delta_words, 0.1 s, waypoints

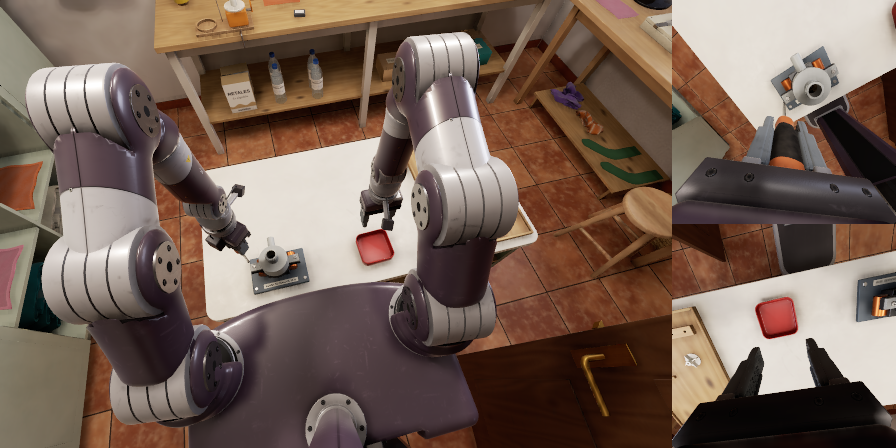R 111 744 396, 0 100 -1, -97 0 -24, 60. L -252 716 303, -2 100 1, 88 3 -47, 30. Base. Head -13 63. Camera 969, 0 89 45, 100 0 0

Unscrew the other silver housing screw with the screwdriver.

R away 1 cw 1 L left 2 up 3 near 1 tipaway 0 close 30 E499498
